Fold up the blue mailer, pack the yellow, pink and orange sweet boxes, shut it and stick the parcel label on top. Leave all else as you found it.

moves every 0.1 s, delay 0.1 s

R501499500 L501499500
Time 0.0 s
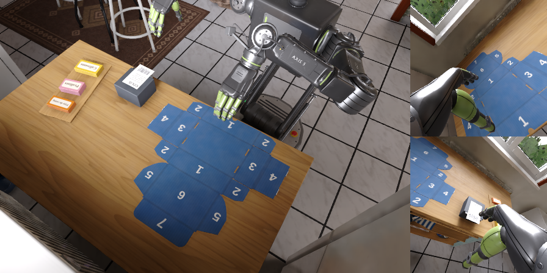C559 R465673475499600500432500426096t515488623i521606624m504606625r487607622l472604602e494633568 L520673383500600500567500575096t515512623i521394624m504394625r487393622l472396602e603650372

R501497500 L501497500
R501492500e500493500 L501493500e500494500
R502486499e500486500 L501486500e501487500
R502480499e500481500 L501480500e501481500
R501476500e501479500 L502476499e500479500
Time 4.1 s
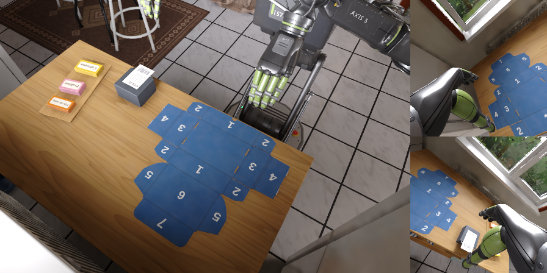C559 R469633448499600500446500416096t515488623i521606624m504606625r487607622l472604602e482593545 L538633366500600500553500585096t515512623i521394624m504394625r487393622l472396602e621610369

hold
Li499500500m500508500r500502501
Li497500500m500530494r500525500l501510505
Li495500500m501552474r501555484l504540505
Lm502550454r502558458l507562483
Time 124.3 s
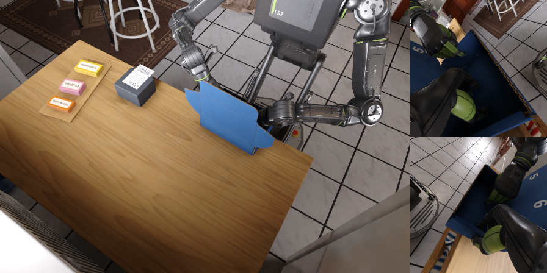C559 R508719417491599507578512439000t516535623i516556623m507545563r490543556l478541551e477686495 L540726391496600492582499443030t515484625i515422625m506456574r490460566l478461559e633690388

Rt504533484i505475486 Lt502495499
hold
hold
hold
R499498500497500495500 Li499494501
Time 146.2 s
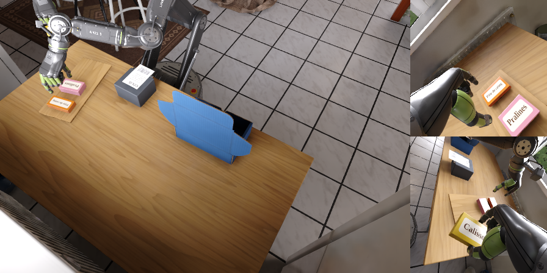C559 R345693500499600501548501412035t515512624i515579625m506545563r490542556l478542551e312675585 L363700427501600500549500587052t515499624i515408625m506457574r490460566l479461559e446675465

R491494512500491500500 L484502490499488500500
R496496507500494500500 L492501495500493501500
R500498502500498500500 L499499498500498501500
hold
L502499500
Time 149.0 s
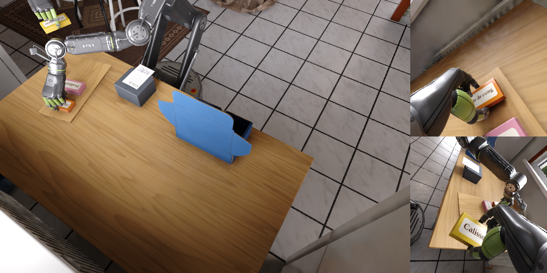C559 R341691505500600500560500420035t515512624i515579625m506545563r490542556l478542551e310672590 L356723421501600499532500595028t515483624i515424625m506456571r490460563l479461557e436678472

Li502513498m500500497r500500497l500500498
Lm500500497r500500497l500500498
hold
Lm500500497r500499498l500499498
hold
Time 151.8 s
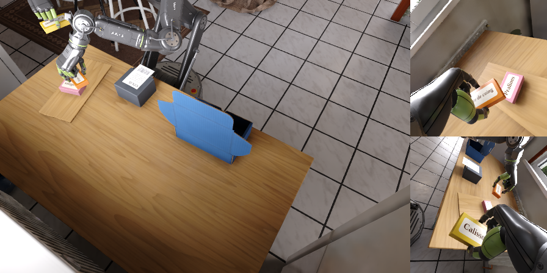C559 R341691505500600500560500420035t515512624i515579625m506545563r490542556l478542551e310672590 L379698436500600499578500562028t515483624i516424625m507455563r490457556l478458551e466680463

L526493516501518500500
L525493515501518500500
L525493515500518500500
L525493516500518500500
L526493516501518500500
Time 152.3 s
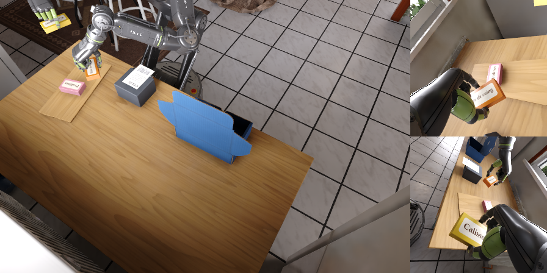C559 R341691505500600500560500420035t515512624i515579625m506545563r490542556l478542551e310672590 L394695445500600499596500529028t515483624i516424625m507455563r490457556l478458551e485678462

L526493516501518500500
L526493516500517500500
L525493516500518499500
L525493516500518499500
L525493516500517500500
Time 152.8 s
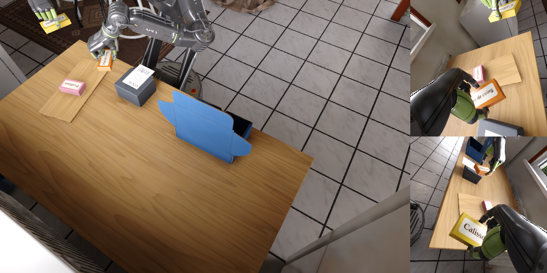C559 R341691505500600500560500420035t515512624i515579625m506545563r490542556l478542551e310672590 L406692453500600499600500499028t515483624i516424625m507455563r490457556l478458551e496675463

L522494514501515500500
L517495511501512500500
L509497506
L503498502500502499500
hold
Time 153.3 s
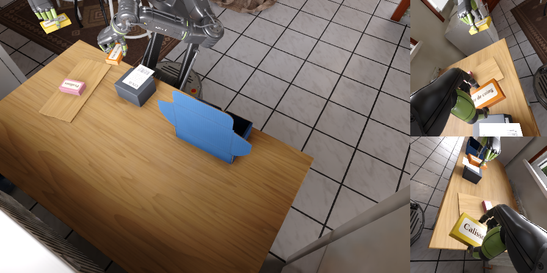C559 R341691505500600500560500420035t515512624i515579625m506545563r490542556l478542551e310672590 L414690459500600500598500479028t515483624i516424625m507455563r490457556l478458551e504671465

L500499501500500500500
L500499501
hold
B500503500
B500509500
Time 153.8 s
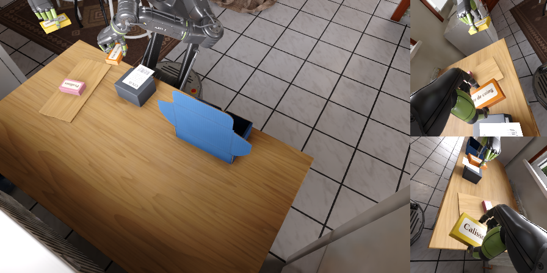C559 R341691505500600500560500420035t515512624i515579625m506545563r490542556l478542551e310672590 L414690459501600500598499478028t515483624i516424625m507455563r490457556l478458551e504671464

B500516501
B500523501
B500529502
B500534502
B499539502
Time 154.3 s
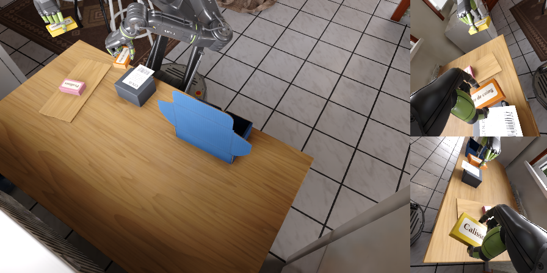C559 R351691499500600500560500420035t515512624i515579625m506545563r490542556l478542551e318672584 L424690452501600500598499479028t515483624i516424625m507455563r490457556l478458551e512671460

B499544501
B500549502
B500554503
B499558503
B499561503
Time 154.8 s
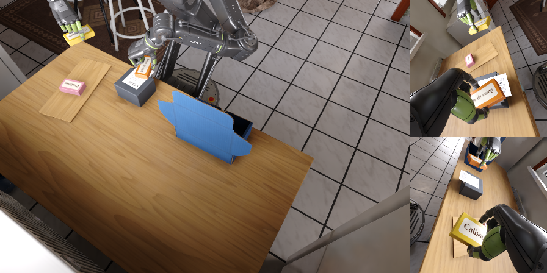C559 R373691484500600500561500421035t515512624i515579625m506545563r490542556l478542551e339672570 L447690439501600500598499479028t515483624i516424625m507455563r490457556l478458551e534671447

B500564503
B500566503
B499567503
B499567503
B499568503
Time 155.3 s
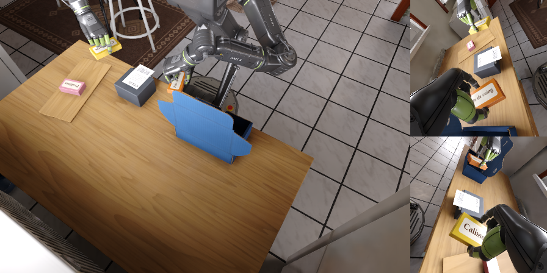C559 R408691463500600500562500421035t515512624i515579625m506545563r490542556l478542551e375672547 L482690418501600500598499481028t515483624i516424625m507455563r490457556l478458551e572671426

B499568503
B499567503
B500565503
Lt502487499 B500563503
B499561503
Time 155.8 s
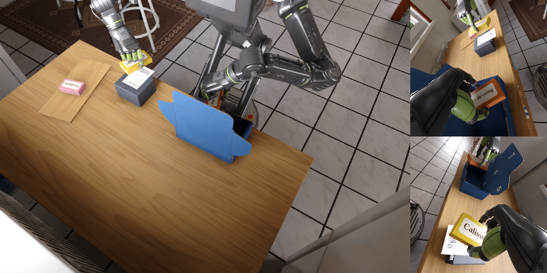C559 R437691445499600500563500422035t515512624i515579625m506545563r490542556l478542551e400672531 L512690401501600500598499482028t515483624i516424625m507455563r490457556l478458551e598671412

B499557502
B500553502
B500549502
B500544502
B500539502
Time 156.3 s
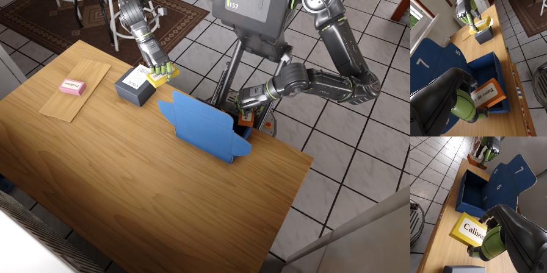C559 R463691430499600500563501423035t515512624i515579625m506545563r490542556l478542551e426672514 L538690387500600500598500483028t516483625i516424625m507455563r490457556l478458551e625671398

B499533502
B499527501
B500521501
B500515501
B500509501
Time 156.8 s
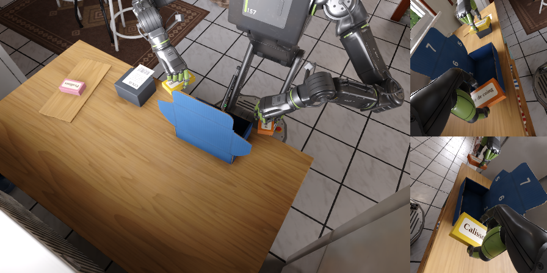C559 R477691422499600500564500423035t515512624i515579625m506545563r490542556l478542551e441672506 L552690379500600500599500483028t516483625i516424625m507455563r490457556l478458551e640671390

hold
hold
hold
hold
hold
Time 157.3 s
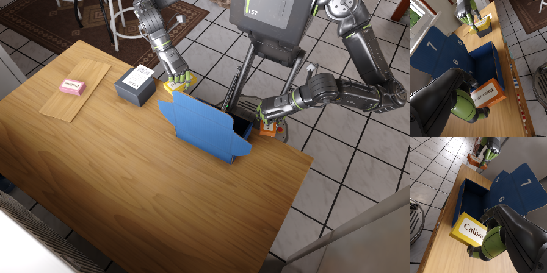C559 R477691421500600500564500423035t515512624i515579625m506545563r490542556l478542551e443672504 L553690379501600500599499483028t516483625i516424625m507455563r490457556l478458551e642671389

Lt500487498
hold
hold
R508503490500496500500
R517507477500491500500
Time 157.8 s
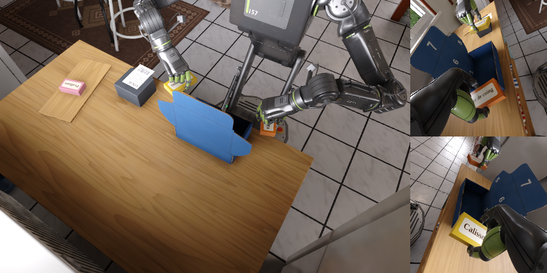C559 R479692420500600500565500424035t515512624i515579625m506545563r490542556l478542551e443673502 L553690379501600500599499483028t515483625i516424625m507455563r490457556l478458551e642671389

R524510467500488500500
R527512463500487501500
R528513462500487500500
R527514464500487500500
R523520470499488500500
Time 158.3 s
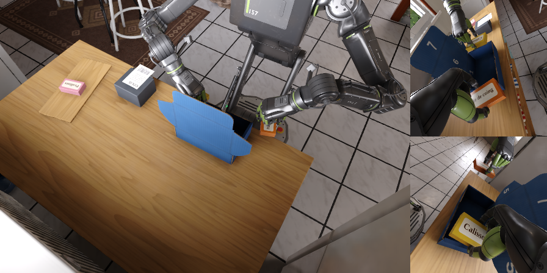C559 R493700400500600501582501442035t515512624i515579625m506545563r490542556l478542551e452678477 L553690378501600500599499483028t515483625i516424625m507455563r490457556l478458551e642671389

R518527477499491500500
R510535488499495500500
R503538497
R499535501
R499529502
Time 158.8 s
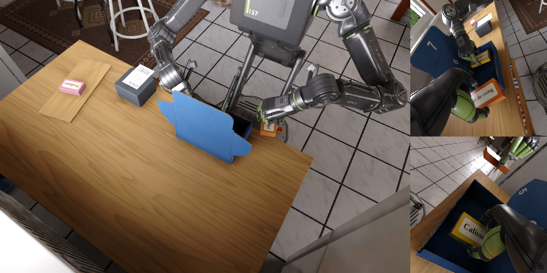C559 R498716393499600501587501450035t515512624i515579625m506545563r490542556l478542551e458683472 L553690378501600500599499483028t515483625i516424625m507455563r490457556l478458551e642671389

R500521502
R500515501
R500507501
hold
hold
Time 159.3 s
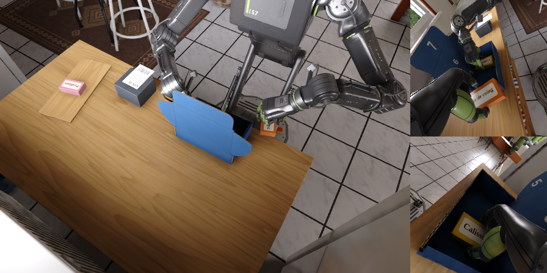C559 R498726394499600501587501450035t515512624i515579625m506545563r490542556l478542551e460686475 L553690378501600500599499483028t515483625i516424625m507455563r490457556l478458551e642671389

hold
hold
hold
R499498502
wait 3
R500499501t501507500i501493500
Rt501500500i500499500
Rt500498500i500502500
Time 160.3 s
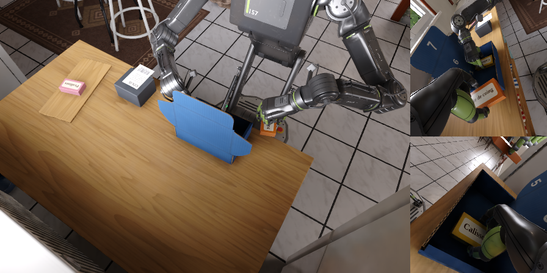C559 R498725394499600501587501450035t515512624i515580625m506545563r490542556l478542551e460686475 L553690378501600500599499483028t515483625i516424625m507455563r490457556l478458551e642671389

Rt500496500i500504500
Rt499491500i500510500m500499503r500499502l500499501
Rt499493500m500499507r501497503l501497503
Rt500496500i500505500m500498507r500499506l500499504
Rm500500506r500499504l500500505
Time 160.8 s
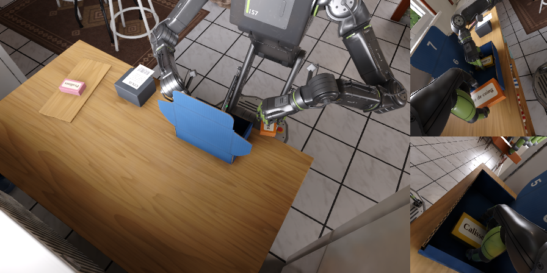C559 R498725394499600500587501450048t515504624i515589626m506544566r490541558l478541552e460686475 L553690378501600500599499483028t515483625i516424625m507455563r490457556l478458551e642671389

Rt500501500m500500505r500500503l501499504
Rr500500502l501499504
R500492501r500500502l501499503
R500478501m500500501r500500502
R499464501r500500502
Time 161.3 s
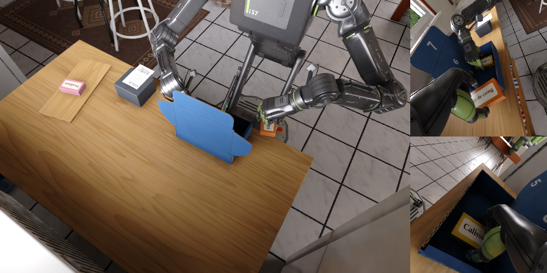C559 R498723394500600501587501450048t515503624i515591626m506543574r490540564l479539559e459685474 L553690378501600500599499483028t515483625i516424625m507455563r490457556l478458551e642671389

R499455501r500500502
R496455506501502501500
R490460517501506500500
R483469528500510500500 L492501502500502500500
R478478536500512500500 L478505504500506500500
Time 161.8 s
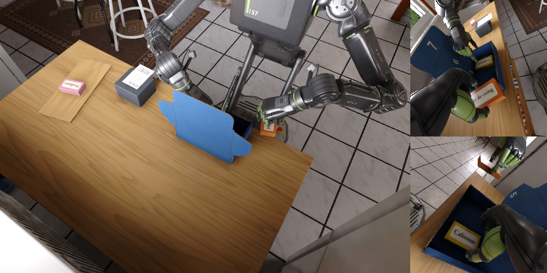C559 R495703396499600501584501446048t515504624i515591626m506543574r490540566l479539560e455679474 L553690378501600500599499483028t515483625i516424625m507455563r490457556l478458551e642671389

R475483539500513500500 L464508506500510500500
R474485540500514500500 L456511506499512500500
R477486536501513500500 L452512506499513500500
R482488529501510499500 L452513506499514500500
R489492519500506500500 L456516506500513501500
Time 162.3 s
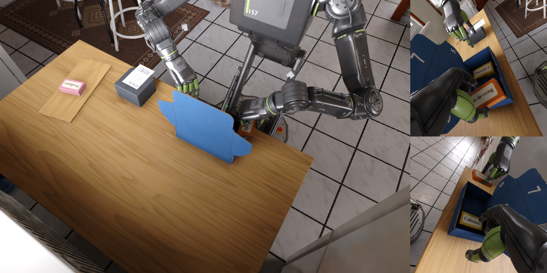C559 R482693416499600500569501427048t515504624i515591626m506543574r490540566l479539560e445675496 L534696380501600500594499466028t515483625i516424625m507455563r490457556l478458551e622676384

R496496509500503500500 L463523505500511501500
L475531503499507501500
L489537501499503501500
L499538501
L502533501
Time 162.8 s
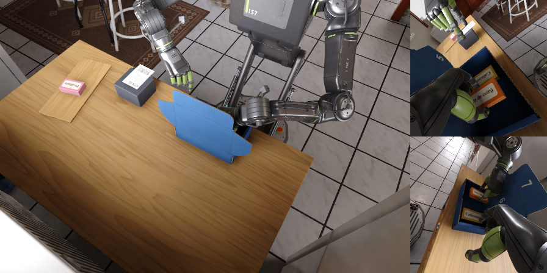C559 R479691421499600501564501423048t515504624i515590626m506543574r490540566l479539560e443673503 L517713382501600499587499450028t515483625i516424625m507455563r490457556l478458551e606683387

R501499501 L502526500t499487497
L501519500
L501511500500500500500
L501504501
L501500501
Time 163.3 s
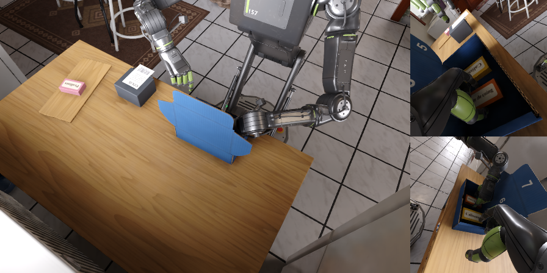C559 R479691421499600501564501423048t515504624i515590626m506543574r490540566l479539560e443672503 L517724382500600499587499450028t514483624i516424625m507455563r490457556l478458551e607686389

Lt502487498
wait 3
R502499500
hold
R502499500
hold
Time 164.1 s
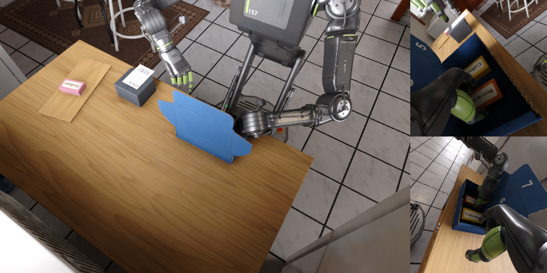C559 R479691421499600501564501423048t515504624i515591626m506543574r490540566l479539560e443673502 L517724382500600499587499450028t514483624i516424625m507455563r490457556l478458551e607686390

hold
Lt502490499i500510499
Lt501497500i500503500
Lt500501500i500499500
Lt500503500i501497500
Lt500505500i500495500
Lt501508500i500491500m500501505r500500503l500502504
Lt501506500i500493500m500502507r500501504l500501503
